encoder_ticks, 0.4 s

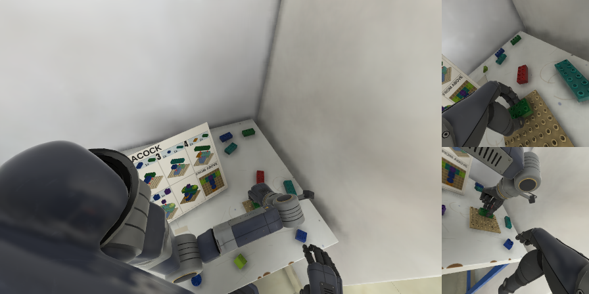R joints 8 -55 -5 125 45 -22 -59, 281 -130 78, 33 10 -94, 90 27 34, 96, tips 15 -12 123, 21 106 124, 4 106 125, -13 107 122, -28 104 102. L joints -51 13 14 84 -40 -95 86, 426 67 29, 1 -1 -100, -61 -80 0, 26, tips 15 -26 124, 23 -67 125, 6 -67 124, -10 -42 56, -22 -41 51. Torso joints 654. Base. Head 33 50. Camera 95 41 711, 54 35 -77, 54 -84 0
2138,1427,1988,3465,2560,1799,1381,96,15,-12,123,21,106,124,4,106,125,-13,107,122,-28,104,102,1464,2201,2204,3008,1591,964,3032,26,15,-26,124,23,-67,125,6,-67,124,-10,-42,56,-22,-41,51,654,0,0,2048,2420,2618

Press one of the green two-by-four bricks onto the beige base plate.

2142,1429,1987,3465,2556,1794,1383,96,15,-12,123,21,106,124,4,106,125,-13,107,122,-28,104,102,1466,2195,2204,2979,1596,990,3051,11,18,-56,113,21,-53,121,6,-54,120,-11,-43,56,-22,-41,51,654,0,0,2048,2420,2618
